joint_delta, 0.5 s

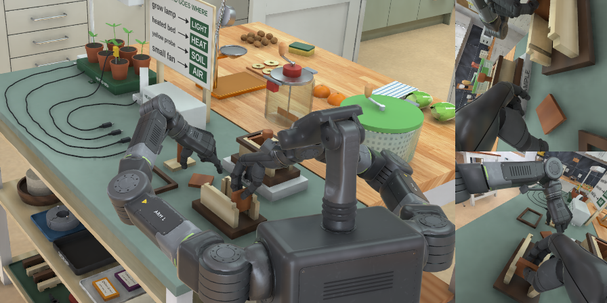R joints 94 18 -58 121 63 -92 77, 410 69 95, -6 31 -95, 92 39 7, 5, tips 16 39 122, 22 60 124, 4 59 121, -10 41 66, -21 39 59. L joints 99 24 -69 53 115 -86 -96, 642 103 42, 33 -20 -92, 49 87 -2, 58, tips 15 3 124, 15 -96 125, 7 -44 74, -10 -40 66, -21 -39 60. Torso joints 175. Base. Camera -887 557 947, 83 -29 -47, -30 -95 5

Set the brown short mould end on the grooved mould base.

R471509480517468515503495t502511495i499494498m500496499r500500500l500500500 L500500500500500500500501t500501500i500500500m500500500r500500500l500500500 B500500500
